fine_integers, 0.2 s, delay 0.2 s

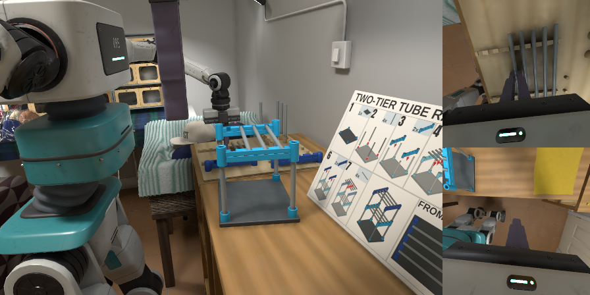R 299 -366 341, 0 -1 -100, 0 -100 1, 0. L 382 374 26, 0 1 -100, 99 11 0, 8. Base. Camera 333 -706 406, 4 95 -32, 100 -6 -6
29886,-36565,34129,31350,60,-5,0,38240,37419,2591,-20914,-23354,-81,839,0,0,0

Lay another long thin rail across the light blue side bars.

29886,-36565,34129,31350,60,-5,42,38233,36771,8974,-20916,-23361,-90,39,-2,1,-1
